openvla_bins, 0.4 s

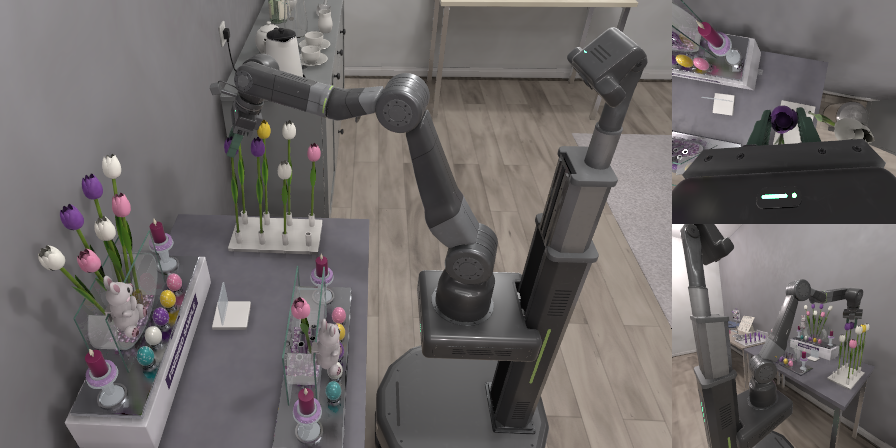R -274 -200 1455, -42 74 52, -20 -64 75, 35. Base. Camera 1123, -1 -77 -64

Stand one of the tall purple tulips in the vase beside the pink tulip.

130 107 110 128 128 128 76 128 128 128
